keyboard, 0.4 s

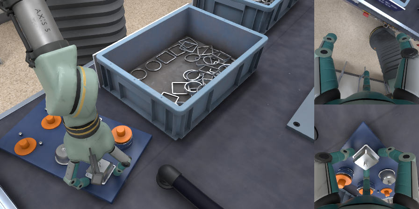R -127 522 299, 3 100 0, -98 2 17, 62, tips 0 -39 142, 33 19 141, -34 19 141. L 97 168 1255, 0 100 0, 22 0 -98, 142, tips 0 82 147, 71 -41 147, -71 -41 147. Base. Camera 546, 0 73 69, 100 0 0

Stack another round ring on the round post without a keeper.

R> d4 r53 w3 j1 index -2 -1 -2 middle 1 0 -2
